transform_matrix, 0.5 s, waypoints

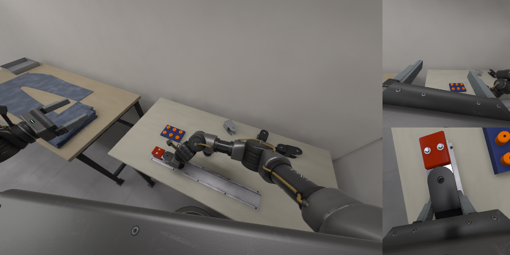R 423 152 35, 14 43 -89, 95 -32 0, 52. L 414 479 415, 89 -45 -9, -46 -88 -11, 110. Base. Camera 124 8 745, 61 7 -79, 12 -99 0
right matrix: 0.285 0.948 0.144 0.423 0.847 -0.320 0.426 0.152 0.449 0.000 -0.893 0.035; gripper: 0.052
left matrix: 0.024 -0.459 0.888 0.414 -0.140 -0.881 -0.451 0.479 0.990 -0.113 -0.086 0.415; gripper: 0.110
base: 0.000 0.000 0.000

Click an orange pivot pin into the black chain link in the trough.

right matrix: 0.286 0.947 0.147 0.423 0.846 -0.321 0.426 0.151 0.450 0.003 -0.893 0.047; gripper: 0.076
left matrix: 0.206 -0.415 0.886 0.444 -0.201 -0.904 -0.377 0.417 0.958 -0.101 -0.269 0.353; gripper: 0.045
